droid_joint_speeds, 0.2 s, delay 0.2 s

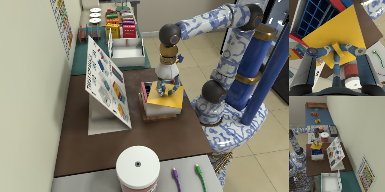R joints 7 -20 -11 118 -3 82 -87, 291 -92 164, 0 1 -100, 34 94 1, 18, tips 0 -17 146, 16 9 147, -14 8 145. Torso joints 397. Base. Camera 748 353 731, -45 -57 -69, -79 62 -1

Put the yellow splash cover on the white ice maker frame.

[0.08, 0.02, -0.26, 0.12, -0.09, -0.16, -0.84, 0.98, 0.000, 0.000, 0.000, 0.000, 0.000, 0.000, 0.000, 0.000, 0.000, 0.000, 0.000, 0.000, 0.00]
